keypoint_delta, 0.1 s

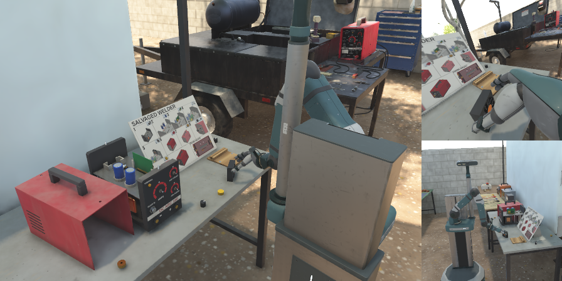R 96 745 1220, -80 57 19, 24 0 97, 90, tips 15 -6 124, 21 100 125, 4 100 126. Base. Camera 816, -1 46 89, 100 2 0

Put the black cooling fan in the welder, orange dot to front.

R489508504503500501498500493t500500500i500500500m500500500 B500500500
